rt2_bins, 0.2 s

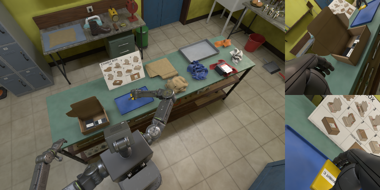R 549 -343 891, 1 0 -100, 98 -20 1, 64, tips 14 2 105, 17 78 106, 3 78 105, -11 78 102, -23 76 92. L 399 348 1024, 7 -5 -100, -80 60 -9, 61, tips 12 -3 104, 18 -77 105, 3 -76 105, -10 -77 102, -23 -79 90. Base. Camera -162 18 2177, 44 -29 -85, -57 -82 -1

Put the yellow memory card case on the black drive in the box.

0 120 150 137 129 128 133 99 127 128 127 128 128 128 128 128 128 128 128 128 128 128 128 128 128 128 128 128 128 61 128 128 128 128 128 128 128 128 128 128 128 128 128 128 128 128 128 128
